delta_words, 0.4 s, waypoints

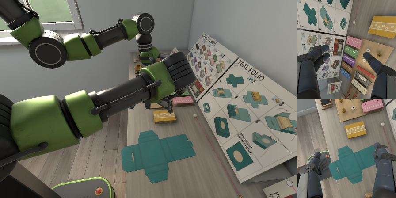R -2 367 399, 4 90 44, 100 0 -9, 126, tips 0 -75 146, 12 74 147, -12 74 147. L 73 339 608, 68 74 0, -73 67 -17, 85, tips 0 51 145, 12 -50 147, -12 -50 147. Base. Camera 1346, -2 63 77, 100 3 0

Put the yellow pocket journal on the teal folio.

R right 6 down 3 away 2 tipaway 0i500500500 L right 6 down 5 away 2 tipaway 0 open 1t500500500i500500500m500500500 B569506562
